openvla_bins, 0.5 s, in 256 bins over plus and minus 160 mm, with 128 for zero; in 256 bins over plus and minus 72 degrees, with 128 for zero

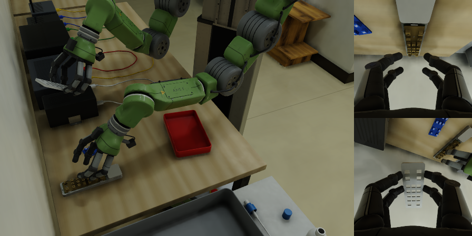R -328 -93 934, -44 89 8, 79 43 -43, 39, tips 18 -26 145, 18 28 146, -18 28 146, -18 -27 145. L -259 138 890, -64 73 26, 43 61 -66, 44, tips 19 30 147, 18 -30 147, -18 -30 147, -18 30 147. Base. Camera 1555, 4 -75 -66

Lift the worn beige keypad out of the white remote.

128 128 128 128 128 128 49 128 128 128 128 128 128 128 128 128 128 128 128 113 147 135 128 127 127 89 128 128 128 128 128 128 128 128 128 128 128 128 128 128 128
